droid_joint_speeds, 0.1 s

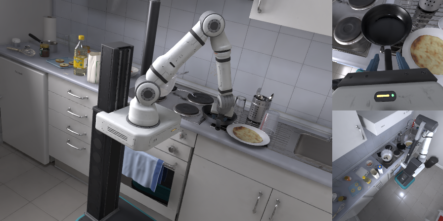R joints -41 29 133 -94 -41 -152, 285 386 85, -28 62 -73, 92 40 -1, 49. Torso joints 592. Base. Camera 824 -1053 771, -47 77 -42, 80 58 16

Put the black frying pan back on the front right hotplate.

[-0.16, 0.18, -0.07, 0.15, 0.23, -0.13, 0.56, 0.000, 0.000, 0.000, 0.00]
